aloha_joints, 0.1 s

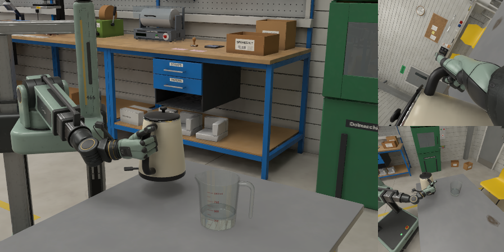R joints -24 77 38 38 115 -50 -20, 526 405 217, -27 94 20, 96 27 2, 0, tips 65 95 79, 21 34 63, 5 36 54, -12 36 52. Torso joints 485. Camera 1891 243 662, -94 17 -29, 18 98 0
[-0.414, 1.347, 0.038, 0.038, 2.013, -0.871, -0.356, 0.00, 0.065, 0.095, 0.079, 0.021, 0.034, 0.063, 0.005, 0.036, 0.054, -0.012, 0.036, 0.052, 0.485]

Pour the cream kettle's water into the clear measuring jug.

[-0.516, 1.313, 0.035, 0.035, 2.010, -0.909, -0.337, 0.01, 0.064, 0.095, 0.079, 0.022, 0.036, 0.060, 0.006, 0.040, 0.054, -0.012, 0.038, 0.050, 0.485]
